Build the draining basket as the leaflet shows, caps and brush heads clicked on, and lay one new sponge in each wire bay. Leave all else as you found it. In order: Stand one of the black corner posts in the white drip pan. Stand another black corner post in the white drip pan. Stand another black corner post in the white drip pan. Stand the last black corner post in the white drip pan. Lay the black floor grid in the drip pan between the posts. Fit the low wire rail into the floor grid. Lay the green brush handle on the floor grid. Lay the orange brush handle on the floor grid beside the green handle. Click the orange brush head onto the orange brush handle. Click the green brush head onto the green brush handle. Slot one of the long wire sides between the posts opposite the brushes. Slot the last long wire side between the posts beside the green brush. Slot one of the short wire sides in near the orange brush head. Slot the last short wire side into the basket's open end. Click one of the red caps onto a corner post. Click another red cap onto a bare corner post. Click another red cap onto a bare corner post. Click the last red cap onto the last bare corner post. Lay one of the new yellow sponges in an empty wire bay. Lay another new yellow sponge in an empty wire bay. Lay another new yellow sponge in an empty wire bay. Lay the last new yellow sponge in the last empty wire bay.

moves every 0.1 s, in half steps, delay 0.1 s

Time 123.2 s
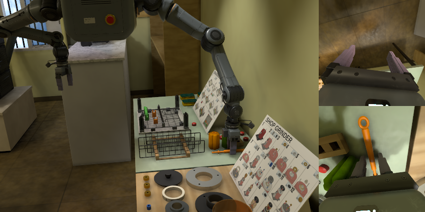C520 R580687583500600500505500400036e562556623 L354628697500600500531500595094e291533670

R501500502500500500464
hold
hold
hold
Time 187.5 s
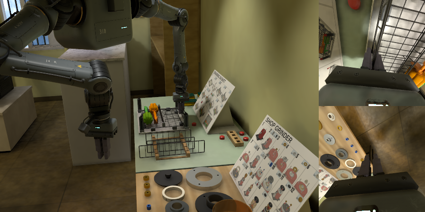C520 R447628477499600500402499520012e390534440 L527677696499600500400499492008e525532689

L500506500
hold
hold
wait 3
L500500503
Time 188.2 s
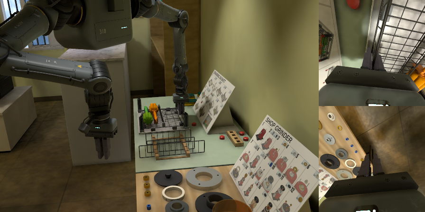C520 R447628477499600500402499520012e390534440 L527679696499600500400499492008e525534688

hold
L501498502
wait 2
L500500500500500500510
L500500500500500500506
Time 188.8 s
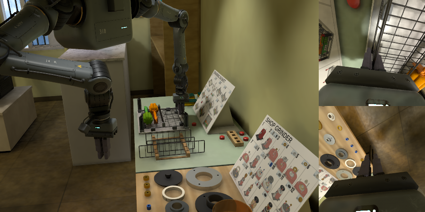C520 R447628477499600500402499520012e389534440 L527679697499600500400499492008e525534688

hold
hold
L500490500
L500472500
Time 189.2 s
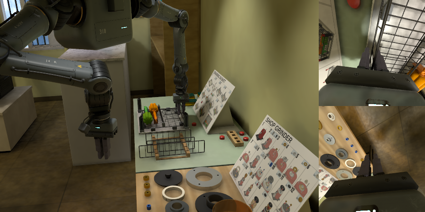C520 R447628477499600500402499520012e389534440 L527679697499600500400499492016e525534688

L500458500
L501452502
L500448500
L500448500
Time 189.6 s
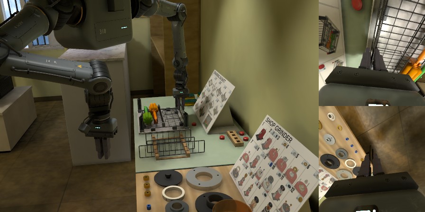C520 R447628477499600500402499520012e389534440 L527669697499600500400499492014e523525692

L497450497498500501506
L494456487
L482470463
L464486431
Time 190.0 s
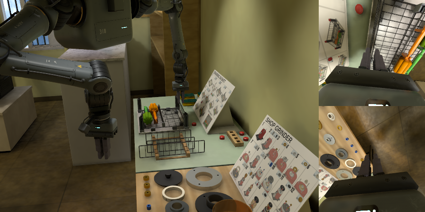C520 R448628477499600500402499520012e389534440 L526659695499600500400499492020e518514697

L453498409
L450502404
L450502401
L451500403
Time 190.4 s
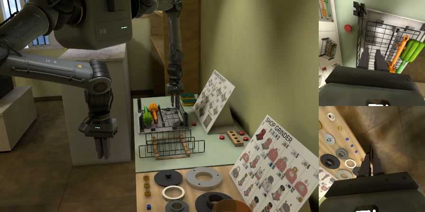C520 R447628477499600500402499520012e389534440 L516658675499600500400499492020e518514697

L460500398500496500500
L476500395500490500500
L489500392500474500500
L496500392500452500500e539548463
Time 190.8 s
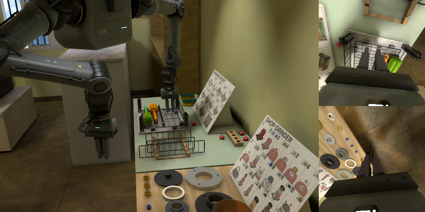C520 R447628477499600500402499520012e390534440 L509658652499600500401499486020e523522693

L498500393500438500500
L502500395500432500500
L497500396501432502500
L499500395500432500500
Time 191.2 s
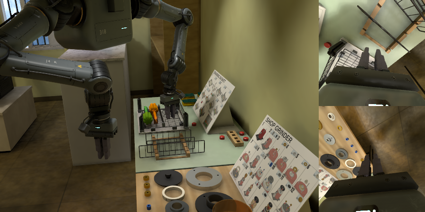C520 R447628477499600500402499520012e390534440 L508658628500600499418499442020e531533684

L498500393500432500500
L497502396500432500500
L499500395500432500500
L497500396501434502500
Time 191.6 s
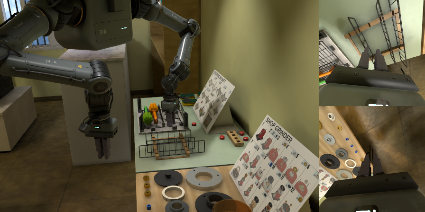C520 R447628477499600500402499520012e390534440 L508658605500600499457499410020e538547668

L498500400501436502500
L497502412500442500500e505544415
L498508434502458499500e501532435
L499518462502474499500e495522463
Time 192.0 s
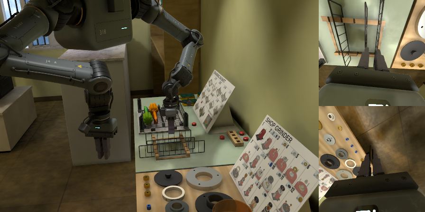C520 R447628477499600500402499520012e390534440 L508658584500600499501499400020e540559649

L500524484500488500500
L500528497500496500500
L500522500
hold
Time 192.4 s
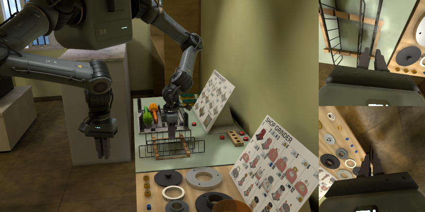C520 R448628477499600500402499520012e390534440 L508663580500600500510500400020e539563643

hold
hold
hold
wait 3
L500518500
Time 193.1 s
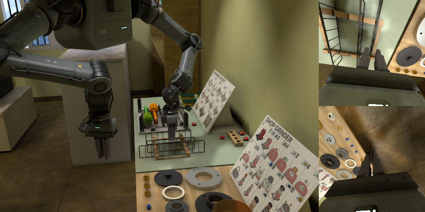C520 R447628477499600500402499520012e389534440 L508664581500600500509500400020e539564643

L502538499
L500552500
L500556500
L500558500
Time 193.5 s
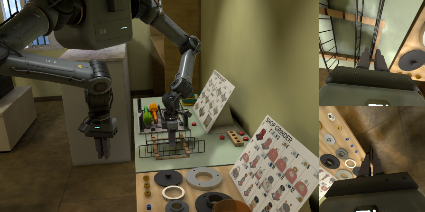C520 R447628477499600500402499520012e389534440 L508673580500600500509500400020e537566642

L500554500
L499544498
L500530500
L500516500
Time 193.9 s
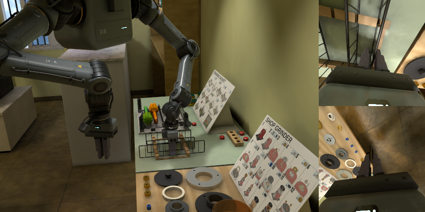C520 R447628477499600500402499520012e390534440 L508684580500600500509500400020e534570639

hold
hold
L500498500500500500480
hold
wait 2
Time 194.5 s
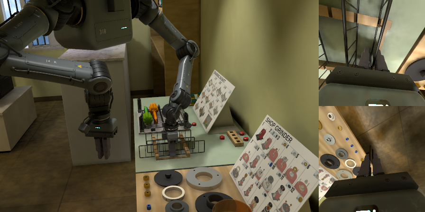C520 R447628477499600500402499520012e389534440 L508685580500600500509500400020e533571638

hold
hold
hold
hold
L500482500
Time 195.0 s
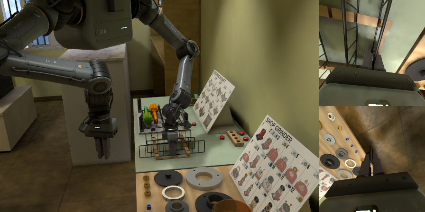C520 R447628477499600500402499520012e389534440 L508685580500600500509500400008e533571638

L500464500
L503450500
L500438500
L498420501e523472515
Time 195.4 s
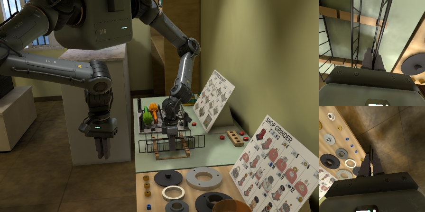C520 R447628477499600500402499520012e389534440 L508676580500600500509500400008e535568641

L498406507501498502500e526468515
L492408525501490502500e517470530
L483422548500480500500e508470548
L470452574500472500500
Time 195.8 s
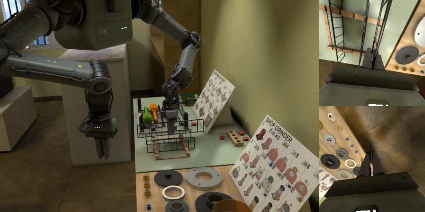C520 R448628477500600500402500520012e389534440 L506656584500600499515499401008e539562646

L464480592501466502500
L461494597501462502500
L461498597500460500500
L462500599500462500500
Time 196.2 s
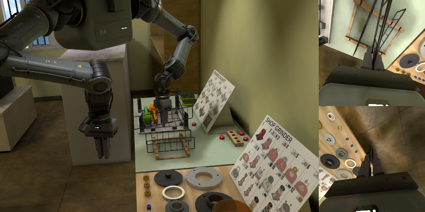C520 R447628477499600500402499520012e389534440 L499652604500600500541500409008e536555664

L462500599500462500500
L462500596498462501500
L462500596498462501500
L464500597499460498500
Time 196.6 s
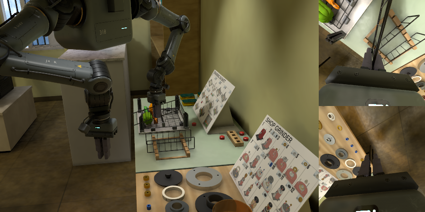C520 R447628477499600500402499520012e389534440 L490652626499600500566500425008e527542684

L465500596499460498500
L465498596499462498500
L465498596499462498500
L464500595500462500500
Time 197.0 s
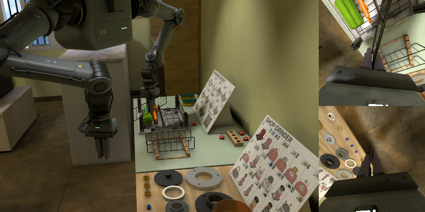C520 R447628477499600500402499520012e389534440 L481652647500600499585500448008e520530694

L462500596500460500500
L464500597502460499500
L464500597502462499500
L462500596500464500500
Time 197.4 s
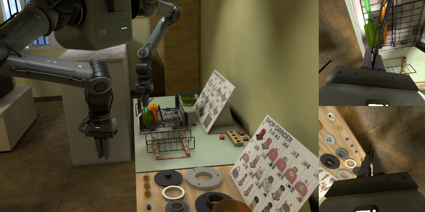C520 R447628477499600500402499520012e389534440 L473652669500600500597500476008e517525697

L463500593500464500500
L468502581500468500500
L475504564500474500500
L486510540501484502500
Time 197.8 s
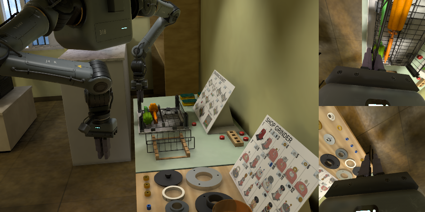C520 R447628477499600500402499520012e389534440 L466652688500600499600500502008e514525698

L492518519501492502500
L497522505
L498522501
L501512502502500499500e502518493
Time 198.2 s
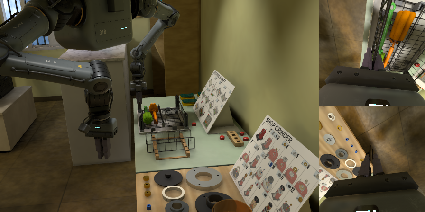C520 R447628477499600500402499520012e389534440 L464656692500600499600500508008e513529698

L500504500
L502500499
hold
hold
hold
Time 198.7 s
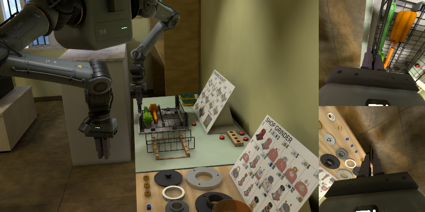C520 R447628477499600500402499520012e389534440 L464657692500600500600500508008e514531697

hold
L500506497498498501500
L502514496
L502516496
L500514497
L500512500
